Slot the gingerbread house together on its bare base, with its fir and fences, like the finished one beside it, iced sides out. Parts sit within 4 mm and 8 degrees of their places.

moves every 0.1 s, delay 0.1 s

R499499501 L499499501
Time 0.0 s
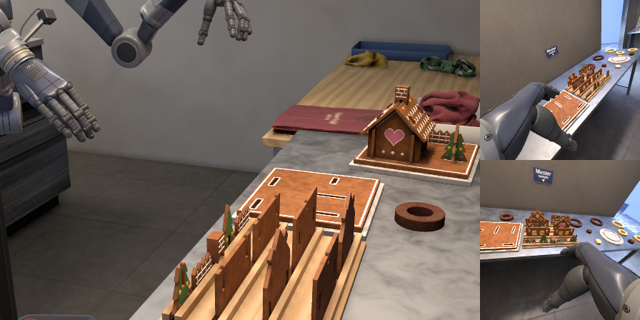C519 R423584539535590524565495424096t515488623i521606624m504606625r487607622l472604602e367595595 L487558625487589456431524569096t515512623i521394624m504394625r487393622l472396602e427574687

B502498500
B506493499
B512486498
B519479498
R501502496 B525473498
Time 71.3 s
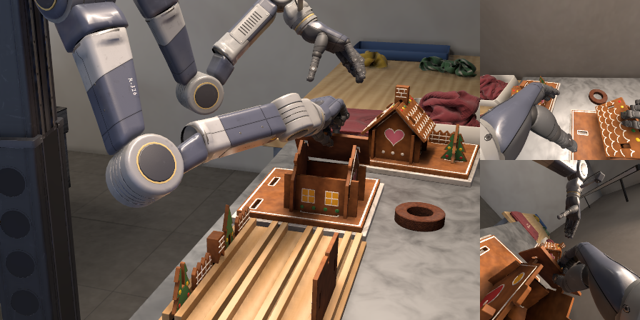C519 R545601566547576545518442579002t517538624i521556623m503554621r490540566l479539560e462583470 L554578612504586450400500493096t515512623i521394624m504394625r487393622l472396602e476588615

R498502496503499499500
R498502497
R498503496
R497504496
R497505496
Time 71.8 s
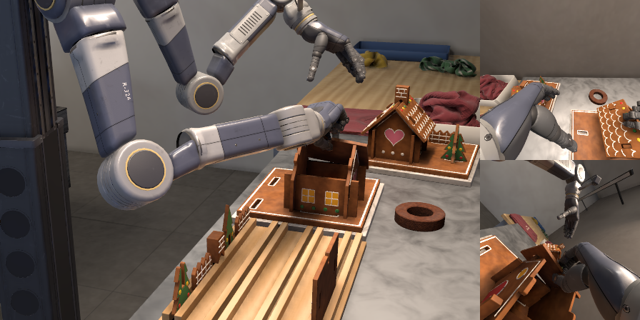C519 R545603564547574549517439577001t517539624i521557623m503554621r490540566l479539560e458586471 L554578612504586450400500493096t515512623i521394624m504394625r487393622l472396602e476588615

R497506496499500499500
R497508496
R497508496
hold
Rm501494497
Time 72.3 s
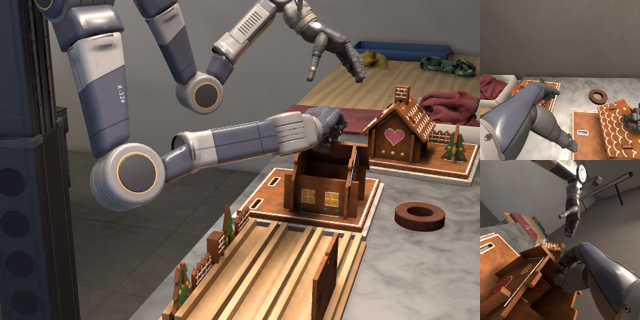C519 R544605562548573548516439577001t516541623i521559623m503556621r490540566l479539560e455587472 L554578612504586450400500493096t515512623i521394624m504394625r487393622l472396602e476588615

Rt502510496
Ri500493497
Rt501507497i500495498m500495498
Rt500502499i500498499m500498499
R498502499t500499500i499500500m500501500
R498501500500500500500t500497500i500501500m500501500
R499499500t500496500i500502500m500502500
R499499500t500495500i500503500m500503500
Rt499488501i501509501m500511502
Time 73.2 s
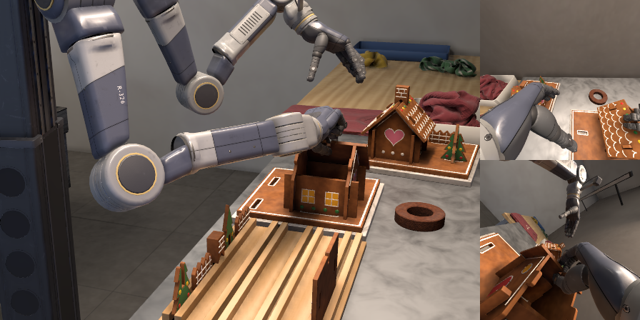C519 R544605562548573548516439577008t517538623i521562624m503559621r490540566l479539560e455587473 L554578612504586450400500493096t515512623i521394624m504394625r487393622l472396602e476588615

Rt499489501i502508501m502509503
Rt499491501i502504501m503505503
R499498499i502499501e503498496 L497499500
R498491493i501499501m501500501e501496492 L491496504500503500500
R496481486e498495489 L483493508500507500500
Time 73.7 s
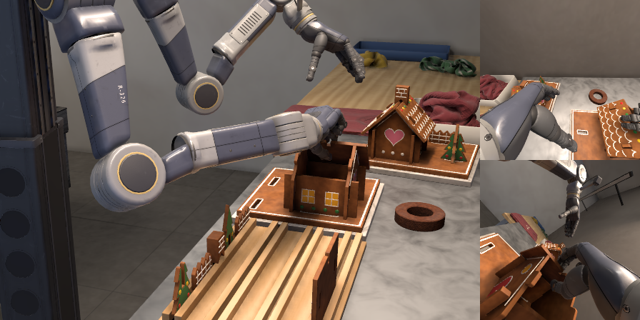C519 R544604562548573548516439577028t515525624i523569625m506568625r490540566l479539560e455587472 L554578612503586450400500493096t515512623i521394624m504394625r487393622l472396602e476588615

R494472478501502502500e495493483 L474488513501511500500
R491468472501504505500e493492479 L466485516501513500500
R490475469501505508500 L467485516500513500500e502495519
R489484469501506509500 L471487514500512500500e493495531
R488487469502507510500 L473487513500512500500e483493542
